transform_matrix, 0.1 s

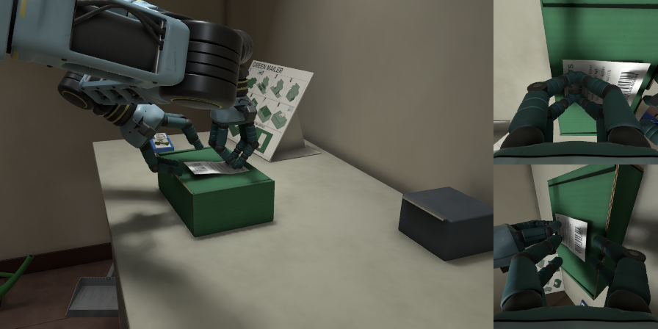R 446 9 125, 74 -15 -66, -64 13 -75, 44, tips 19 -28 131, 19 32 131, -19 29 131, -19 -29 131. L 546 -12 99, 0 0 -100, -98 20 0, 0, tips 19 4 130, 19 -5 130, -19 -6 129, -19 4 130. Base. Camera 55 -721 391, 56 76 -33, 80 -59 1
right matrix: -0.200 -0.644 0.739 0.446 -0.980 0.134 -0.148 0.009 -0.003 -0.753 -0.657 0.125; gripper: 0.044; thumb: 0.019 -0.028 0.131; index: 0.019 0.032 0.131; middle: -0.019 0.029 0.131; ring: -0.019 -0.029 0.131
left matrix: -0.202 -0.979 0.003 0.546 -0.979 0.202 -0.004 -0.012 0.003 -0.004 -1.000 0.099; gripper: 0.000; thumb: 0.019 0.004 0.130; index: 0.019 -0.005 0.130; middle: -0.019 -0.006 0.129; ring: -0.019 0.004 0.130
base: 0.000 0.000 0.000

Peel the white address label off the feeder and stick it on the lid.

right matrix: -0.201 -0.654 0.729 0.444 -0.980 0.132 -0.152 0.009 0.003 -0.745 -0.668 0.125; gripper: 0.042; thumb: 0.019 -0.029 0.131; index: 0.019 0.030 0.132; ring: -0.019 -0.030 0.131
left matrix: -0.202 -0.979 0.000 0.547 -0.979 0.202 0.000 -0.012 0.000 0.000 -1.000 0.091; thumb: 0.019 -0.022 0.113; index: 0.019 0.032 0.100; middle: -0.019 0.030 0.101; ring: -0.019 -0.033 0.100
